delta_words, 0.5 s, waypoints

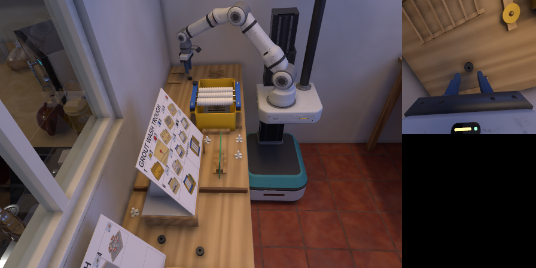R -149 887 1593, 1 100 1, -32 1 -95, 40. Base. Camera 964, -5 67 74, 100 8 0

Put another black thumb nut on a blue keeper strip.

R right 2 down 60 near 1 tipnear 1 B500500500
